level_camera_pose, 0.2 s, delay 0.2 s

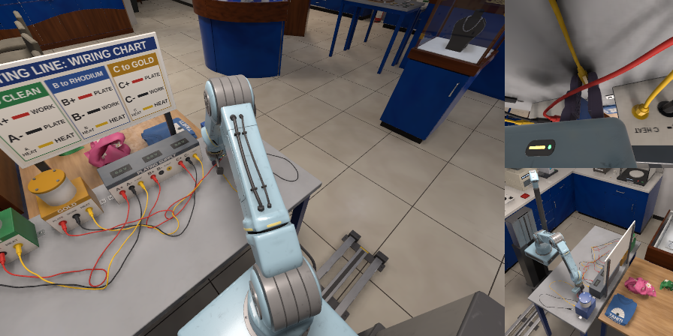R -164 698 696, -14 96 23, -85 0 -52, 11. Base. Camera 713, 0 73 69, 100 0 0
R459674424486596523415500448011 B500500500

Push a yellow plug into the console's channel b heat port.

R459673423486596523415500448000
